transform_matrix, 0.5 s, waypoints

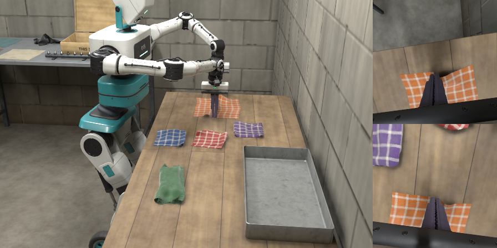R 479 84 14, 0 0 -100, -98 -17 0, 2. L 434 326 41, 0 0 -100, 98 18 0, 1. Base. Camera 914 -1910 876, -25 88 -41, 96 28 0
right matrix: 0.174 -0.985 0.003 0.479 -0.985 -0.174 0.002 0.084 -0.001 -0.003 -1.000 0.014; gripper: 0.002
left matrix: -0.177 0.984 0.002 0.434 0.984 0.177 -0.002 0.326 -0.002 0.001 -1.000 0.041; gripper: 0.001
base: 0.000 0.000 0.000

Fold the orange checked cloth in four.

right matrix: 0.174 -0.985 0.004 0.478 -0.985 -0.174 0.001 0.082 0.000 -0.004 -1.000 0.036; gripper: 0.000
left matrix: -0.177 0.984 0.001 0.433 0.984 0.177 -0.002 0.326 -0.002 0.001 -1.000 0.054; gripper: 0.000
